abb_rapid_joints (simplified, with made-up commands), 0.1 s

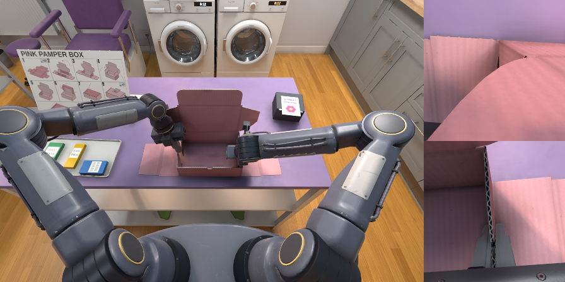R joints 32 65 59 124 -114 71 94, 447 -108 18, 44 0 -90, 0 -100 0, 2. L joints 34 56 55 100 -58 63 46, 461 131 39, -7 -23 -97, 1 -97 23, 0. Torso joints 489. Base. Head 0 55. Camera 43 0 692, 57 0 -82, 0 -100 0
T_ROB_R: MoveAbsJ [31.7,65.0,58.7,124.4,-114.0,70.8,94.0], v10, fine, tool0;
T_ROB_R: g_MoveTo 2.4;
T_ROB_L: MoveAbsJ [33.8,56.4,54.7,100.3,-58.2,62.5,46.4], v10, fine, tool0;
T_ROB_L: g_MoveTo 0.0;
Set_torso [489.3];
Set_base [0.0,0.0,0.0];
Set_head [-0.1,55.0];

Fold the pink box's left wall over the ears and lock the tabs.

T_ROB_R: MoveAbsJ [31.6,66.0,57.6,124.0,-115.5,70.6,94.4], v50, fine, tool0;
T_ROB_R: g_MoveTo 0.0;
T_ROB_L: MoveAbsJ [32.4,55.2,53.0,97.8,-57.0,69.9,45.0], v150, fine, tool0;
Set_head [0.1,54.9];
